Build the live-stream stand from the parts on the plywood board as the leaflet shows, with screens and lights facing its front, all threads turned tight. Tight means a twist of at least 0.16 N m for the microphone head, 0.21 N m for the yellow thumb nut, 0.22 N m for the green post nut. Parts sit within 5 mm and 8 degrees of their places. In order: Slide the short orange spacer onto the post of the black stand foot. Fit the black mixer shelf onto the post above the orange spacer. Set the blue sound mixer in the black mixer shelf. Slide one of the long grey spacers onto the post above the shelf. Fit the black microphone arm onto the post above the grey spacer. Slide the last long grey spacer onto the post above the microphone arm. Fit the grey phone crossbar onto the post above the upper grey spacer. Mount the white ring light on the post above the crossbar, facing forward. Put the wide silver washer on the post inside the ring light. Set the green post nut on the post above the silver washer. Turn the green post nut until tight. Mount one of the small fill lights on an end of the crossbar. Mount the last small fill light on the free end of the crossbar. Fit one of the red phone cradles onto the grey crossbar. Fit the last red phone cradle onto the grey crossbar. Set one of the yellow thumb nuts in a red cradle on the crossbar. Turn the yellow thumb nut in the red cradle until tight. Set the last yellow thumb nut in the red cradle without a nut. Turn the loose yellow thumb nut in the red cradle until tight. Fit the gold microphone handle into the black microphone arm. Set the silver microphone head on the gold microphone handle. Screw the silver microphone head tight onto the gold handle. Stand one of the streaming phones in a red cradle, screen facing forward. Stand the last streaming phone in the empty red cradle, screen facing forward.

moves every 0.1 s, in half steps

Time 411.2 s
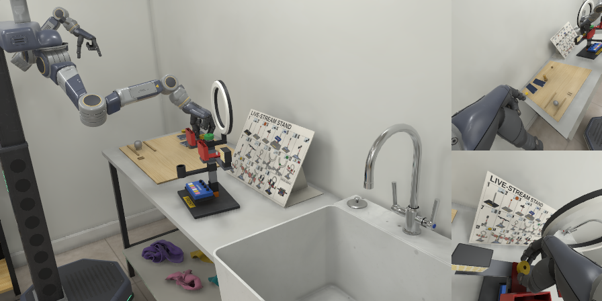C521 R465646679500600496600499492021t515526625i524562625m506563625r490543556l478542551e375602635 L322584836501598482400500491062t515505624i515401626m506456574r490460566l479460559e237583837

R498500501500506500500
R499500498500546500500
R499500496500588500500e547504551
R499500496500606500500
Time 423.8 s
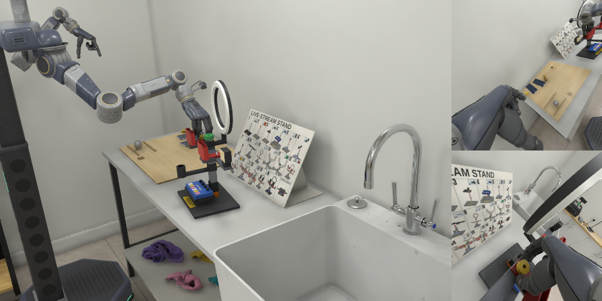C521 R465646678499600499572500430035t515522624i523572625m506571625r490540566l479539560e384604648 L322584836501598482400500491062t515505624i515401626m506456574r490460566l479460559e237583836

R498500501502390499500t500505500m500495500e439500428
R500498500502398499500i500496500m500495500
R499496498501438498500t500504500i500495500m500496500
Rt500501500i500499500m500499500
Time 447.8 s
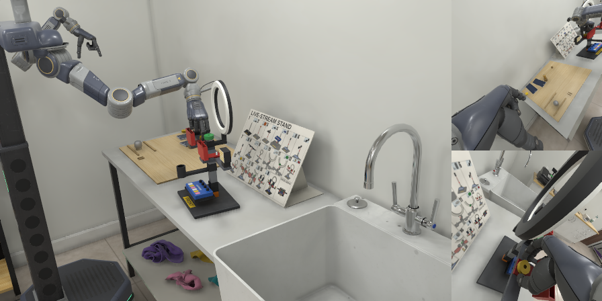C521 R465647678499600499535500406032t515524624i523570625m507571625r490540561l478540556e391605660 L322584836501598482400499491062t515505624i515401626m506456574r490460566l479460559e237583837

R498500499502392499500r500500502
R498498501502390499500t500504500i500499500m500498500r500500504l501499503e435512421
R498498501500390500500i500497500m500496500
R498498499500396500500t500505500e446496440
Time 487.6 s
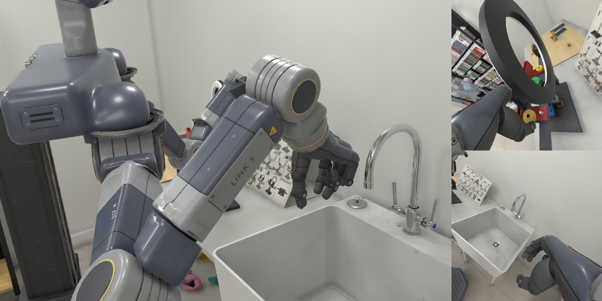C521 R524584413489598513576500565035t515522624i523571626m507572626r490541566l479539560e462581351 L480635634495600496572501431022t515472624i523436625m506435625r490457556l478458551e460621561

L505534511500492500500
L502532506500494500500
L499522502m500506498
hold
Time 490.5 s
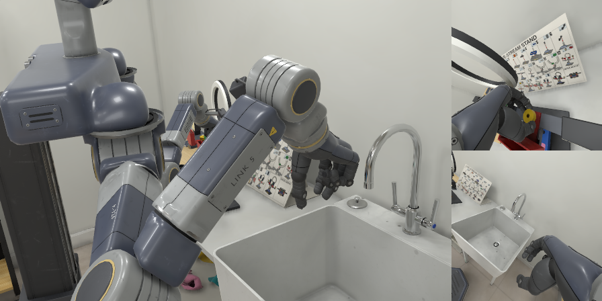C521 R524584412489598513576500565035t515522624i523571626m507572626r490541566l479539560e462581351 L478646638496600503441500420021t515471624i524436625m506434625r490457556l478458551e440634553

L496500499503564497500
L496500501501524498500
hold
hold
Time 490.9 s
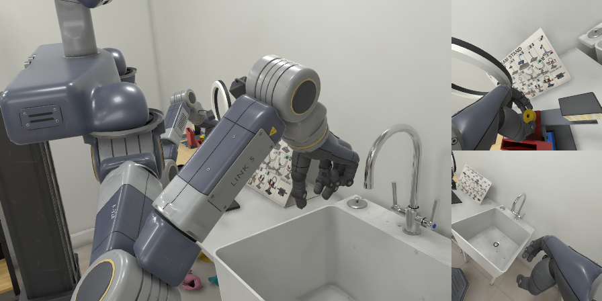C521 R524584412489598513576500565035t515522624i523571626m507572626r490541566l479539560e462581351 L478646638498600505426502433021t515471624i524436625m506434625r490457556l478458551e439633556

L498500501498498501500t500489497i499505498m500506498
L499500502497496503500t500496499i500502499m500502499
Lt500501500i500499500m500499500
L498500501500492500500t500502500i500498500m500498500
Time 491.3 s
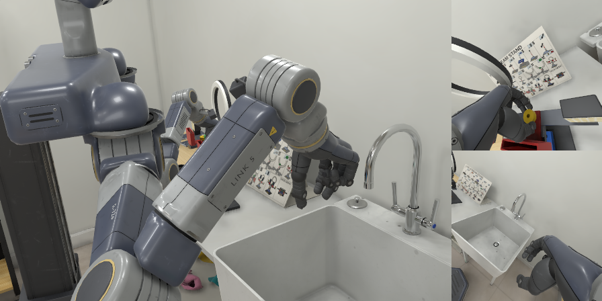C521 R524584412489598513576500565035t515522624i523571626m507572626r490541566l479539560e462581351 L478646638497600503428500431024t515473624i524435625m506434625r490457556l478458551e439633557

L498500501500456500500t500503500i500496500m500496500
L498500501500416500500t500504500i500495500m500496500e512508476
L500500500500396500500t500504500i500494500m500496500r500502504l500501503
L500498500500390500500r500501504
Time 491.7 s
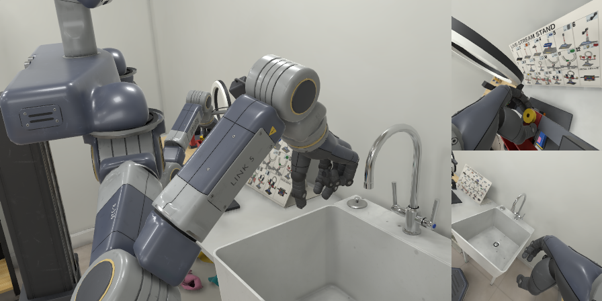C521 R524584413489598513576500565035t515522624i523571626m507572626r490541566l479539560e462581351 L478647638496600500483499401033t515477624i524429625m506429625r490458558l478459552e442634553

L500498500501390502500i499498500r500502507l501502506
L498500501501390502500t500495500i499504500m500504500r500501507l501502507
L499500502501390502500i500504500r500501506
L498498501501398502500i500504500m500505500
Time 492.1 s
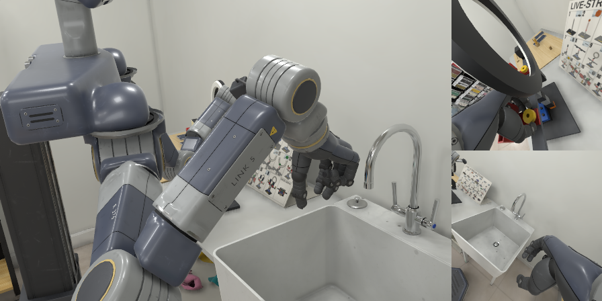C521 R524584413489598513576500565035t515522624i523571626m507572626r490541566l479539560e462581351 L478647638497600497561500421028t515474624i524431625m506432625r490460566l479461559e454627557

L498496501501438502500t500501500i500504500m500504500
hold
Lt500497499i499500500m500501499
L497498497499508498500t501491498i500501499m500503498r500500498l500499498
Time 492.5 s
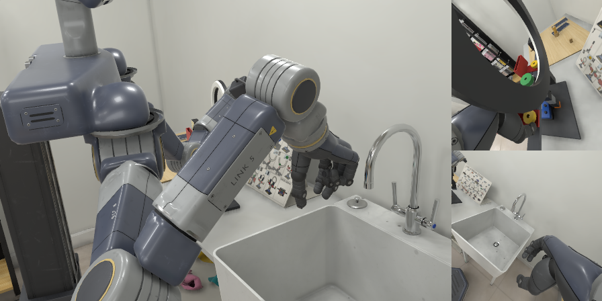C521 R524584413489598513576500565035t515522624i523571626m507572626r490541566l479539560e462581351 L478646638497600497574500432025t515474624i523434625m506433625r490460566l479461560e459623560

L499500498499546498500t501485497i499504499m500506498r500500497l501500497
L498500499498586501500t501487497e445544474
L498498499500604500500t500489497i499505499m500507498r500500497l501499497
L498500499500608500500t499489497r500500497l501500497
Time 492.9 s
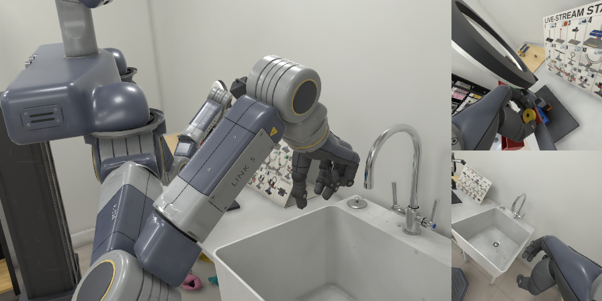C521 R524584412489598513576500565035t515522624i523571626m507572626r490541566l479539560e462581351 L478646638495600498519499402022t517471624i523434625m506434625r490460562l479461556e449630555

L498500499500610500500i500506498
L498500501499610498500t499492498i500504499m500505498l500500499
L498498501499610498500t500497500i500501500m500502500r500500501l500500501
L498498499501604498500t500501500i499498500m500499500
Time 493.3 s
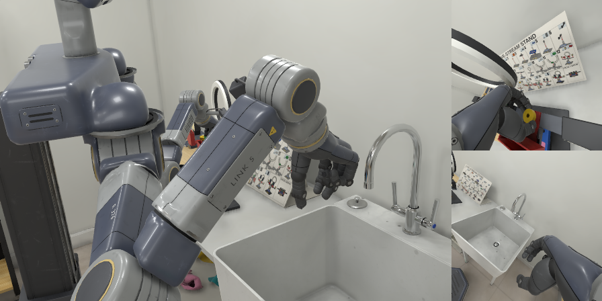C521 R524584412489598513576500565035t515522624i523571626m507572626r490541566l479539560e462581351 L478646638495600502441499420023t517472624i524434625m506434625r490460561l479461555e440633554

L498498501501562498500t500502500i499497500m500497500
L498498501499512498500t500503500i500496500m500496500
L498500501499456498500m500496500
L498500501500414500500t499502499
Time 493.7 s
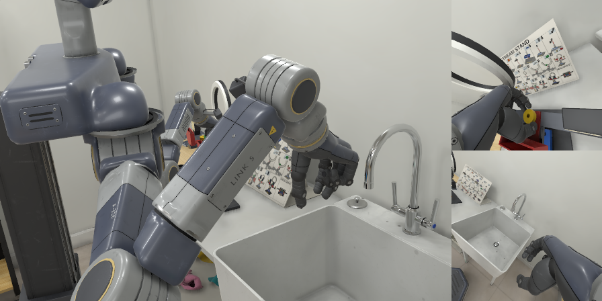C521 R524584413489598513576500565035t515522624i523571626m507572626r490541566l479539560e462581351 L478647638496600502445499416030t517475624i523430625m506430625r490460562l479461556e440633555

L499500498500396500500t499502500m500498500r500500501l500500501
L500498500500390500500t499502500i500499500r500500502l500500502
L499498502500388500500t499502500l500500503
L497498503501388502500t498497500i500503500m500504500r500500503l500500503e553468525
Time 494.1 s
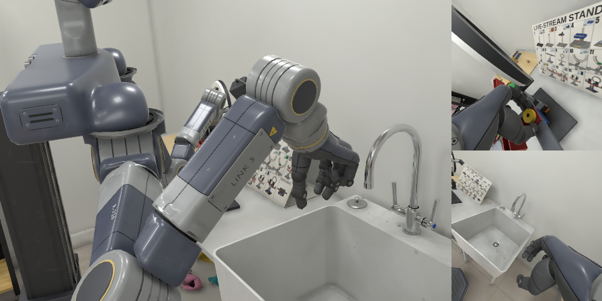C521 R524584412489598513576500565035t515522624i523571626m507572626r490541566l479539560e462581351 L478646638496600498524499403033t516477624i523429625m506428625r490460564l479461558e448632553

L497500503501390502500t499496500m500505500
L498498501501398502500m500505500
L498496499501436502500t500497500i500503500m500504500
Lt500499500i500499500m500501500
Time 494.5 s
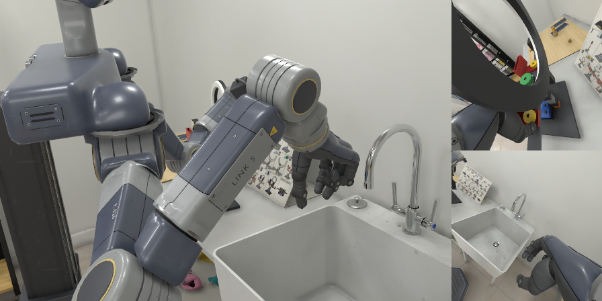C521 R524584413489598513576500565035t515522624i523571626m507572626r490541566l479539560e462581351 L478646638497600496574500433025t515474624i523433625m507434626r490460566l479461559e458623560

Lt501495499i500501500m500503499r500500499l500500499
L498500499500510500500t501489497i500504499m500505498r500500497l500500497
L498500501500546500500t501487497i500505499m499506498l501500497
L498500501500584500500t500487497i499506499m499507498r500500497
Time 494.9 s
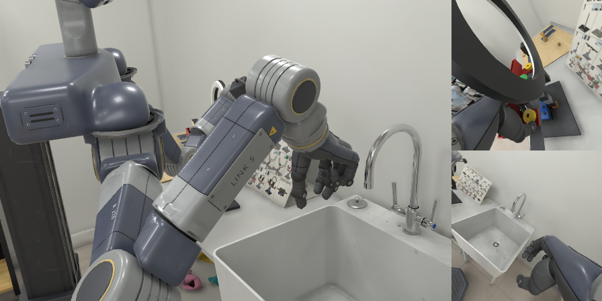C521 R524584412489598513576500565035t515522624i523571626m507572626r490541566l479539560e462581351 L478646638496600497556500417022t516472624i524434625m506435625r491460563l479461557e456625558

L498500499500604500500r500500497l501499498
L498500499499610498500l500500498
L498500499499610498500r500500497l500500498
L498500501499610498500t500491498i500504499m500505498l500500499
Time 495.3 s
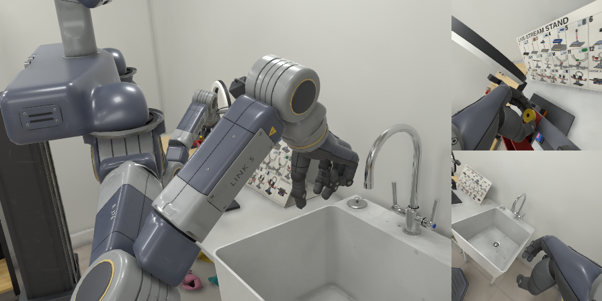C521 R524584412489598513576500565035t515522624i523571626m507572626r490541566l479539560e462581351 L478646638495600500477499403022t516471624i523434625m506435625r491460560l479461554e444633552

L498500501499610498500t500497499i500501499m500502499r500500501
L498498501501602498500t500501500i500499500m500499500l500500501
L498498501501564498500t500502500i500497500m500497500
Lt500503500i500496500m500496500
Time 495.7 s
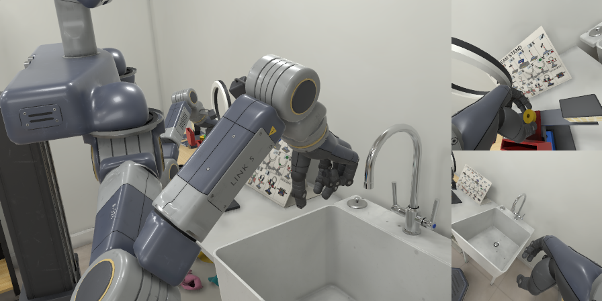C521 R524584413489598513576500565035t515522624i523571626m507572626r490541566l479539560e462581351 L478646638497600504427500432027t517474624i523433625m506433625r491460561l479461555e440633557

L498498501500504500500t499503500i500496500m500495500
Lm500497500
L498500499
L498500499500492500500
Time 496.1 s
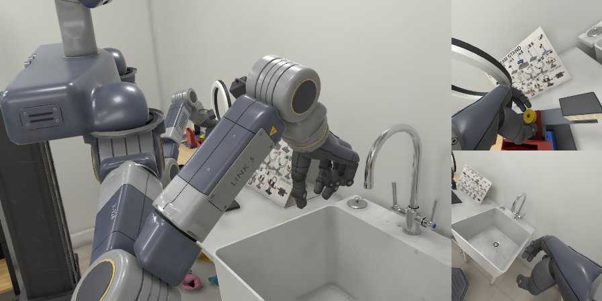C521 R524584413489598513576500565035t515522624i523571626m507572626r490541566l479539560e462581351 L478646638496600504427500432032t516477624i523429625m506430625r491460561l479461555e439632557

L498502501500452500500m500499500
L500502500498412501500m500498500r500500501l500500502e511510474
L500500500500394500500t499501500i500499500m500499500r500500502
L498498501502390499500m501499500r499499503
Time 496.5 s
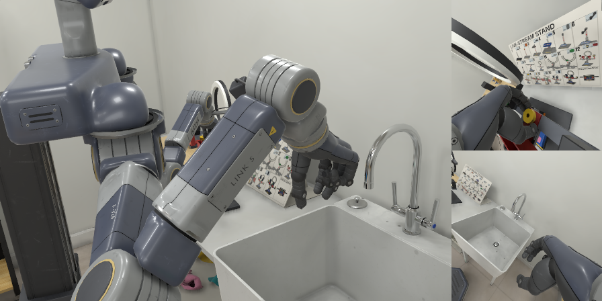C521 R524584413489598513576500565035t515522624i523571626m507572626r490541566l479539560e462581351 L478647638495600500482499402034t516477624i523429625m506428625r491460563l479461557e442634553

L498498501500390500500r499500503l500500502
L499498502501388502500t500496500i501503500m501504500r500500503l500500503
L499498502501388502500t500495500m500505500r500500502
L496498501501396502500i500504500m500505500
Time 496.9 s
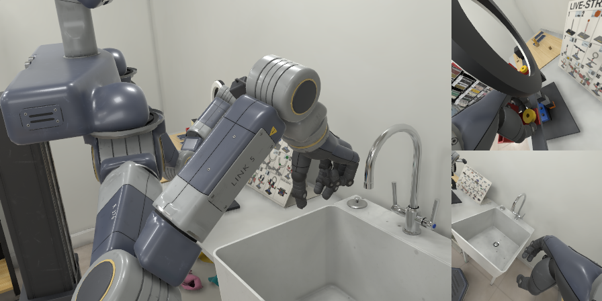C521 R524584413489598513576500565035t515522624i523571626m507572626r490541566l479539560e462581351 L478647638497600497561499421028t515474624i524431625m506432625r490460566l478461560e454627557

L496498501501436502500t500496500i500504500m500505500
Lt500501500m500503500
L496498499t501497499i500499500m500501499
L496498499500510500500t501492498i499501500m500503499r500500498l501500498
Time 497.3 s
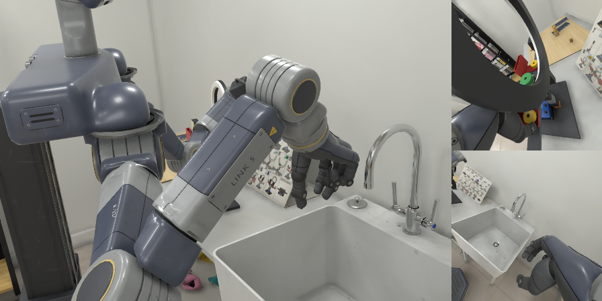C521 R524584413489598513576500565035t515522624i523571626m507572626r490541566l479539560e462581351 L478646638497600497574500433025t515474624i524433625m506434625r490460566l478461560e459623560

L498500501500546500500t501485496i499504499m500505498r500500497
L498500501500584500500l501500497
L498498499500604500500t500486497i500505499m500506498r500500497l501500497
L498498499500610500500r500500497e437536476
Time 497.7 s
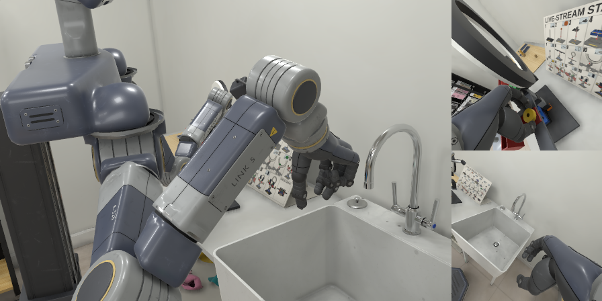C521 R524584412489598513576500565035t515522624i523571626m507572626r490541566l479539560e462581351 L478647638495600498519500402022t516471624i524434625m507435625r490460562l479461556e450630554

L498500501499612498500l500500498
L498500501499612498500t500490498i499504499m500505499
L498498501501610498500t500497499i500501500m500502500r500500501l500500501
L498498501501602498500t500501500i500499500m500499500
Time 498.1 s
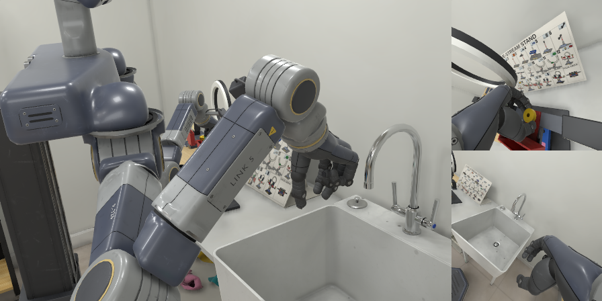C521 R524584413489598513576500565035t515522624i523571626m507572626r490541566l479539560e462581351 L478646638495600503441499420023t516472624i524433625m507435626r490460561l479461556e440634554

L500498500501562498500t500502500i500498500m500498500
L500498500499512498500t500503500i500496500m500496500
L498500501498456501500t500503500i500496500m500495500
L498500499500414500500
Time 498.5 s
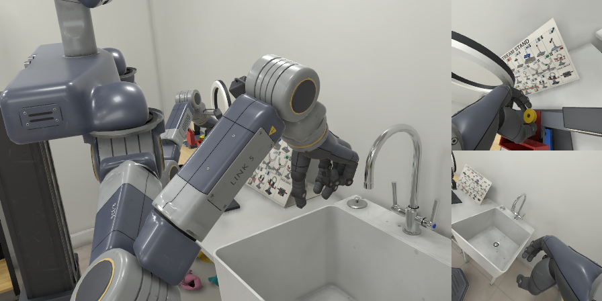C521 R524584413489598513576500565035t515522624i523571626m507572626r490541566l479539560e462581351 L478647638495600502445499416031t516476624i524430625m507430625r490460562l479461556e440633555

L499500498500396500500
L500498500500390500500t499501500m500499500r500500502l500500501
L499498502500388500500t499501500l500500502
L497500503502388501500t499495500i500504500m500504500r500500504l500500503
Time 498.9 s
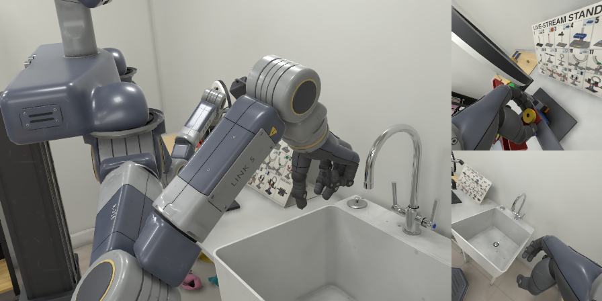C521 R524584412489598513576500565035t515522624i523571626m507572626r490541566l479539560e462581351 L478647638496600498524499403033t515477624i524429625m507429625r490460564l479461558e448631553

L497500503501388502500i500505500m500505500
L498498501501396502500t500495500m500505500
L498496499501436502500t500499500i499500500m500501500
Lt501495499i500501500m500501499r500500499l500500499
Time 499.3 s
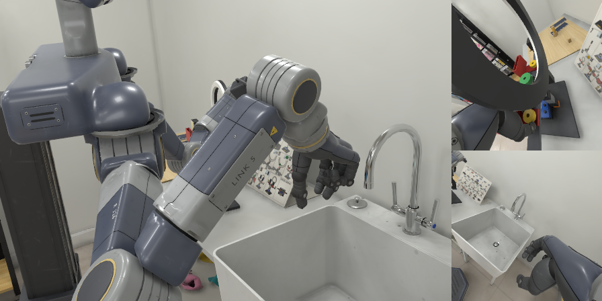C521 R524584413489598513576500565035t515522624i523571626m507572626r490541566l479539560e462581351 L479647638497600496574500433026t514473625i523433625m507433626r490460566l479461559e459623559

Lt502490497i499504499m499504498r500500497l500500497
L496498501500510500500t501492498i500503499m500502499l501500497
L496498501500546500500t501494498i500502499r500500497e467528486
L498498501500584500500t501493498r500500497l501499498
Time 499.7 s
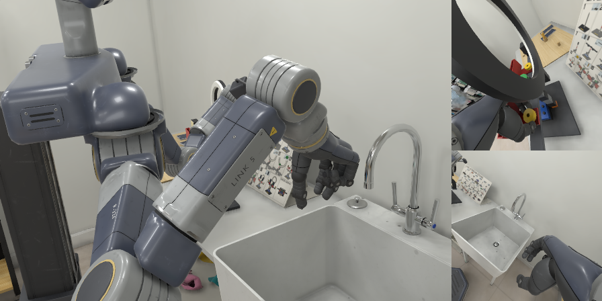C521 R524584412489598513576500565035t515522624i523571626m507572626r490541566l478539560e462581351 L478647638496600497556499417023t515472624i524433625m506434625r490460563l479460556e456625558

L498498501500604500500t500491498i500503499m500502499r500500497l500500498
L498498501499610498500t500490498i499504499m500503499r500500497l500500498
L498498501501610498500t500489497i499505499m500504499r500500497l500500498
L498498501501610498500t500492498i499504499m500503499
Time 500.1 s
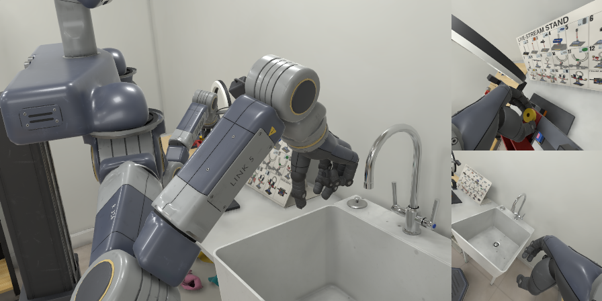C521 R524584412489598513576500565035t515522624i523571626m507572626r490541566l479539560e462581351 L478647638495600500477499403022t515471624i523433625m506434625r491460559l479460554e444633553

L498498499499610498500t500497500i500501500m500501500r500500501l500500501
L498498501501602498500t500501500i500499500m500499500
L498496501501564498500t500503500i501498500m500498500
Lt500503500i500496500m500496500
